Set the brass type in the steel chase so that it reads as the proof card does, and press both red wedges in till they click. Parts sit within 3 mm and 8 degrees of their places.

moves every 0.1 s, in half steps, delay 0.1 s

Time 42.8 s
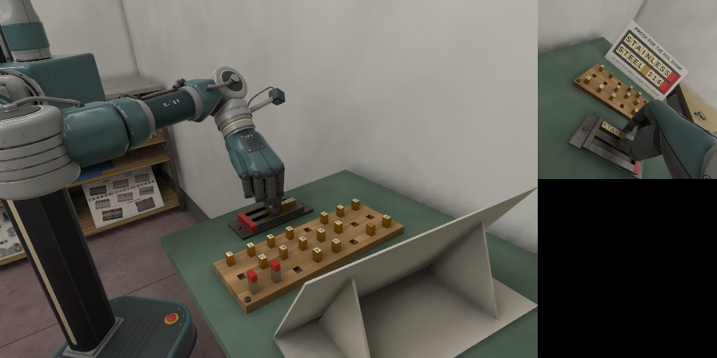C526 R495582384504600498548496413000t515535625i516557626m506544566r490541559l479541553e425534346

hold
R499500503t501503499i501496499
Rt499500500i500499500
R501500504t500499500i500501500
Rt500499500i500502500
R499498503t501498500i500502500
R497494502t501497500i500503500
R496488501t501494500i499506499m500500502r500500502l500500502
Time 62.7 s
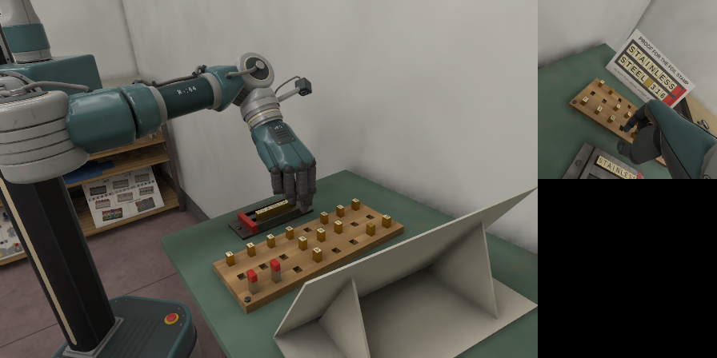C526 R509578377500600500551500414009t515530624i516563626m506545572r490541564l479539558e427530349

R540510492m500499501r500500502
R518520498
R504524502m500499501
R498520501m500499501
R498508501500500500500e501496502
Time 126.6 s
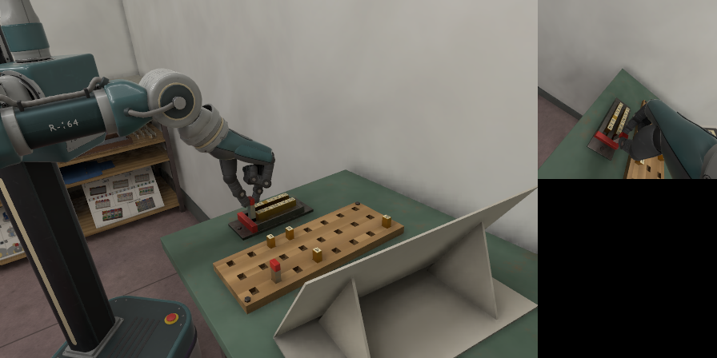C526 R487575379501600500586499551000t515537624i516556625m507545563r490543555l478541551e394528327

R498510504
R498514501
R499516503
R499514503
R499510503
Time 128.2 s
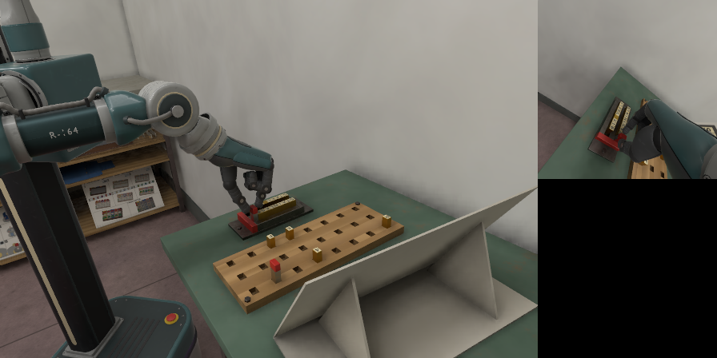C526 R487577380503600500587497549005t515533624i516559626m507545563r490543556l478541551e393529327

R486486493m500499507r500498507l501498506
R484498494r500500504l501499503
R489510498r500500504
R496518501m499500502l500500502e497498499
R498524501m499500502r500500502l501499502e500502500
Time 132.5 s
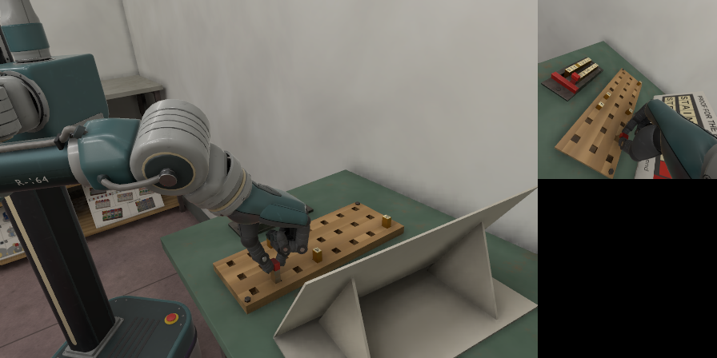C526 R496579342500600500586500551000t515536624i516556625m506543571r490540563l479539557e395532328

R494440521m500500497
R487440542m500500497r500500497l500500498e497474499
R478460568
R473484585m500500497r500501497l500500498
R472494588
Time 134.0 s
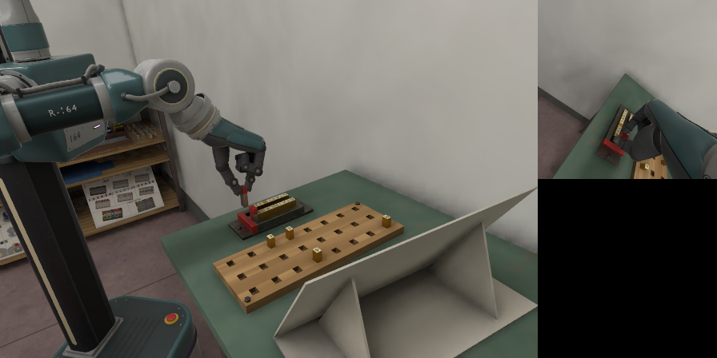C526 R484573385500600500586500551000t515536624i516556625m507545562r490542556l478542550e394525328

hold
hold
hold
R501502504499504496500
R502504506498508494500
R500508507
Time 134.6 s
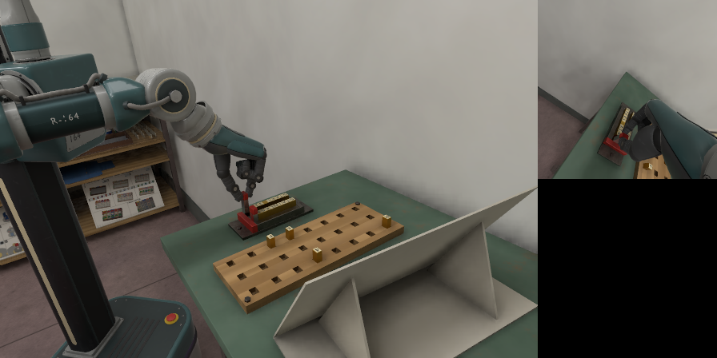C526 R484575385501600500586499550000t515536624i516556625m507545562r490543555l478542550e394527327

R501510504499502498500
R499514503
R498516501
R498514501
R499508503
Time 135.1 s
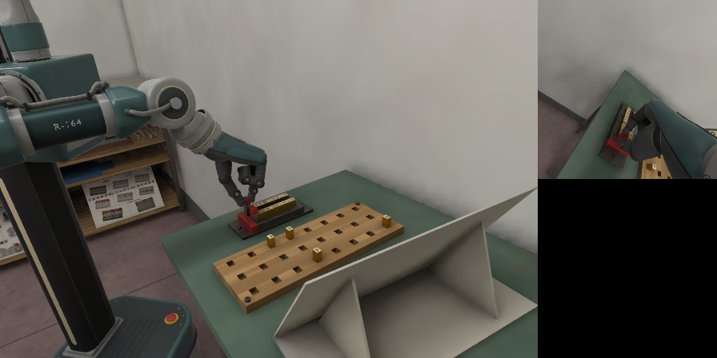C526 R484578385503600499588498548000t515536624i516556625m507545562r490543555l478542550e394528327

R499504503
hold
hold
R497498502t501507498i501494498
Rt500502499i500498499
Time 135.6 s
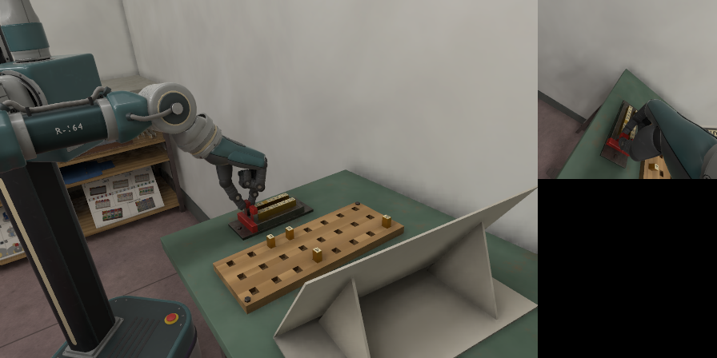C526 R484580385503600499588498548000t515536624i516556625m507545562r490543555l478542550e394528327

Rt500499500i500501500
R499496503t500499500i500501500
R499488503t500498500i500502500
R498482501t500498500
R493478497501496502500t500496500i499504500
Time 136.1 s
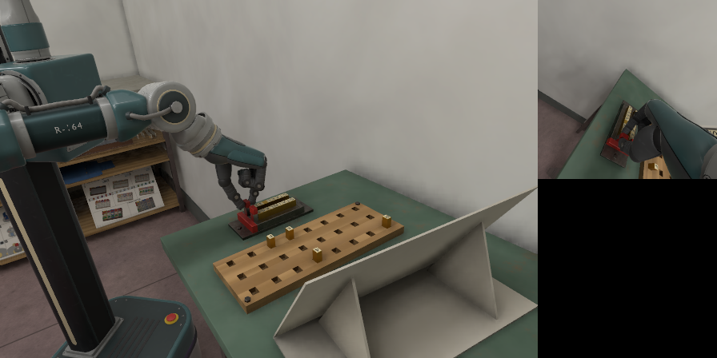C526 R484579385503600499588498548002t515534624i516558625m507545562r490543555l478542550e394528327

R488478493502492506500t500497500i499505500m500499504r500500503l501498502
R484488491r500499504l501498505
R484500494m500499507r500498507l500499504
R489512498m500500505r500499503l500499503
R496518501r500500502l500499504
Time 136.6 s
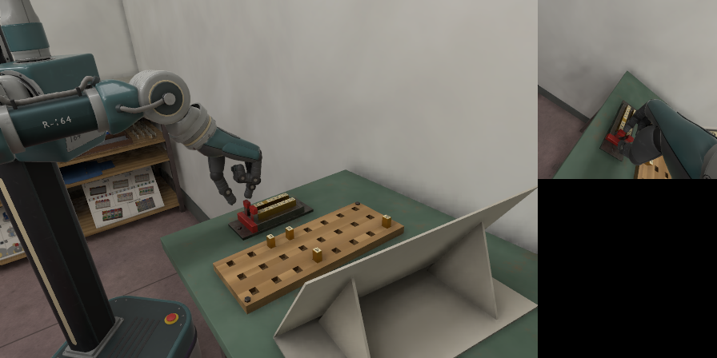C526 R482575384500600500586500551007t514531624i515563625m507544566r490542559l479540554e392527327

R497522502m500500502r500500502l501500504
R494530499m499500502e497502499
R496530498i500502501m499500502r500500502
R494530499m500500502r500500502l500500501
R494532499i499503501m500500502
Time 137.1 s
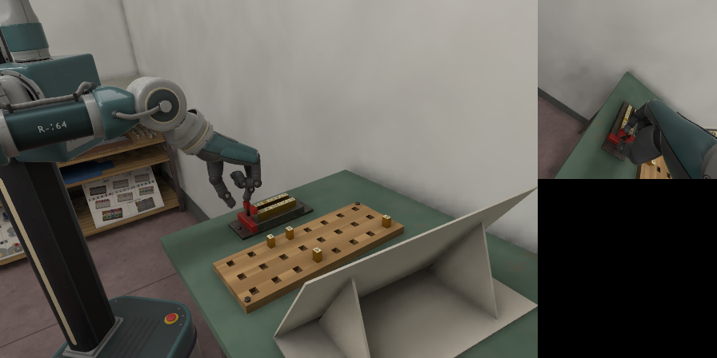C526 R481577384502600501586497551007t515531624i516561624m506543572r490541564l479539559e391527326

Ri499504502
Ri499505502
hold
R493528497t501496500i499510502
R493516497t501494501i499514502
R494498499i499515502
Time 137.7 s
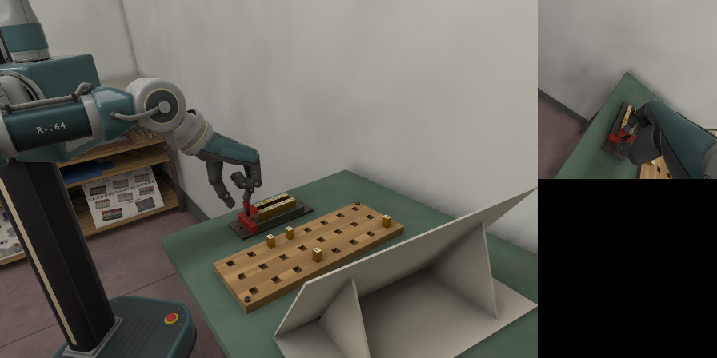C526 R481577383503600501586497551009t515529624i516562625m506543574r490541565l478539560e391528326

R496476501t500497500i499514501
R494450502i499511501
R483424497i500497499r500499501
R473414489i500493499m500500501
R471422486i500493499
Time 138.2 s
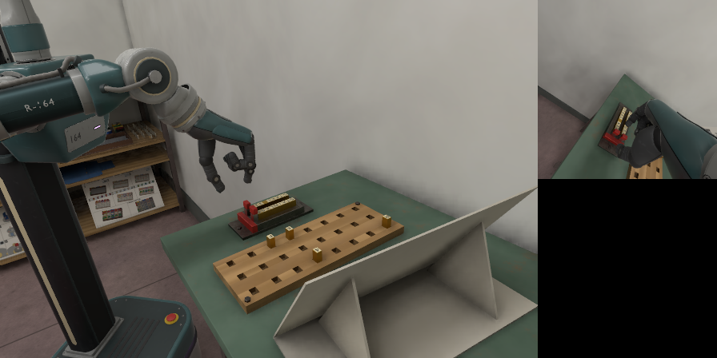C526 R479565382500600500586500551019t515525624i515574626m506543574r490540566l478539560e390525326

R472440487
R483466492
R492484498
Re494494499
hold
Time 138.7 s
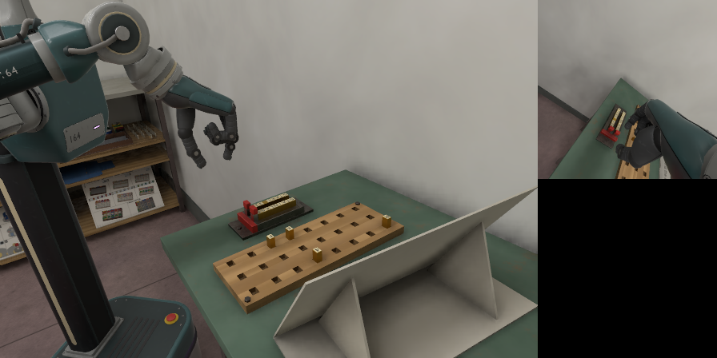C526 R474554379500600500586500551017t515525624i515570625m506543574r490540566l478539560e385522325

hold
hold
hold
hold
hold
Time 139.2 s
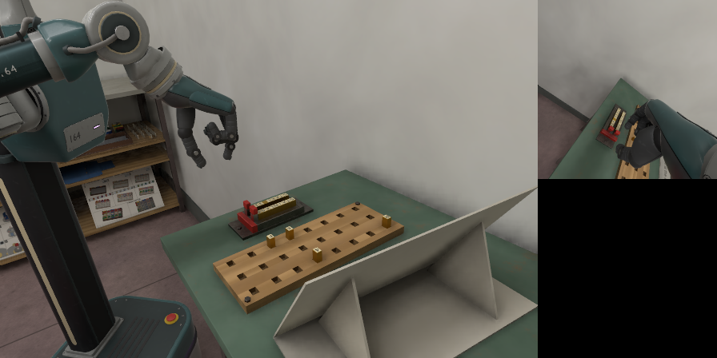C526 R474554379500600500586500551017t515525624i515570625m506543574r490540566l478539560e385522325

hold
hold
hold
hold
hold
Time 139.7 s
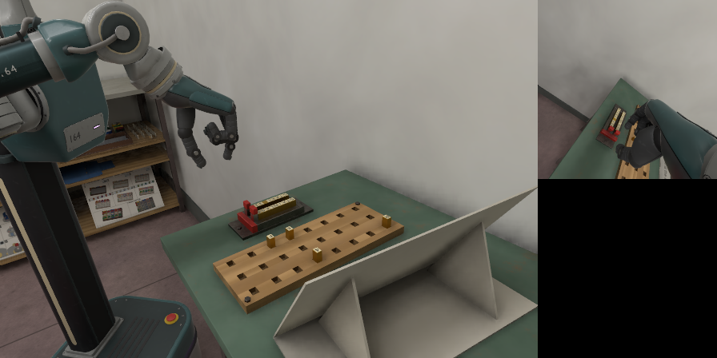C526 R474554379500600500586500551017t515525624i515570625m506543574r490540566l478539560e385522325

done
